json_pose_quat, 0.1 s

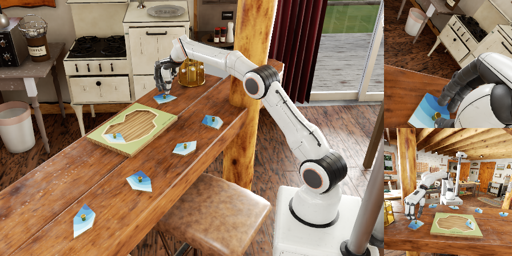R 750 -488 60, 3 -3 -100, 71 -70 4, 19, tips 21 46 176, 33 87 178, 9 87 178, -14 57 94, -30 55 84. Base. Camera 248 1023 895, 20 -81 -55, -97 -23 0
{"arm": {"position": [0.750, -0.488, 0.060], "rotation": [0.020, 0.922, 0.386, 0.009], "gripper": 0.019, "thumb": [0.021, 0.046, 0.176], "index": [0.033, 0.087, 0.178], "middle": [0.009, 0.087, 0.178], "ring": [-0.014, 0.057, 0.094], "little": [-0.030, 0.055, 0.084]}, "base": [0.000, 0.000, 0.000]}

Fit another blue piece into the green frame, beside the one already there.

{"arm": {"position": [0.751, -0.488, 0.048], "gripper": 0.020, "index": [0.033, 0.086, 0.178], "ring": [-0.014, 0.057, 0.093]}}
